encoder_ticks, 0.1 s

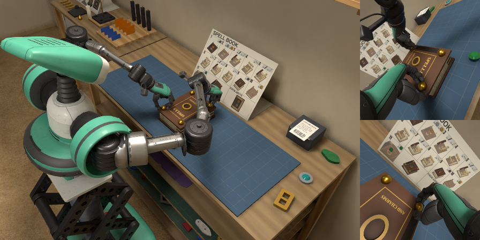R joints 91 29 -90 83 56 -65 54, 630 -70 90, 0 -3 -100, 99 12 -1, 23, tips 15 28 124, 24 65 125, 7 67 125, -10 42 56, -22 41 51. L joints 103 47 -104 123 57 -58 59, 453 51 90, 0 3 -100, -88 48 1, 26, tips 15 -26 125, 24 -67 125, 6 -67 125, -10 -40 61, -21 -40 55. Torso joints 257. Base. Camera -193 -859 1081, 46 56 -70, 77 -63 0
3088,2379,1027,2988,2685,1312,2658,23,15,28,124,24,65,125,7,67,125,-10,42,56,-22,41,51,3224,2581,859,3452,2696,1386,2717,26,15,-26,125,24,-67,125,6,-67,125,-10,-40,61,-21,-40,55,257,0,0,2048

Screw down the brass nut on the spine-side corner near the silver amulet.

3062,2418,1065,2956,2853,1434,2281,23,15,28,124,23,64,125,7,67,125,-10,42,56,-22,41,51,3202,2500,886,3449,2633,1174,3022,26,15,-26,125,24,-66,125,6,-67,125,-10,-40,65,-21,-38,57,258,0,0,2048
